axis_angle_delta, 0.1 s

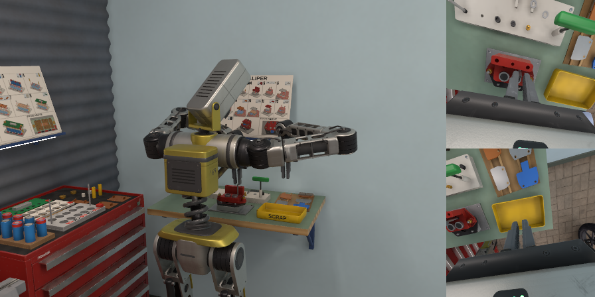R 322 -237 181, 14 1 -99, 4 -100 0, 9. L 346 -6 125, 14 0 -99, 4 -100 0, 10. Base. Camera -1371 -723 651, 89 41 -20, 41 -91 -1

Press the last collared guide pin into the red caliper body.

right position: 0.0 0.0 0.0; rotation: 0.58 -0.02 -0.82 0.1; gripper: 0.9
left position: 0.9 1.9 1.1; rotation: 0.88 -0.23 0.42 0.1
base: 0.0 0.0 0.0
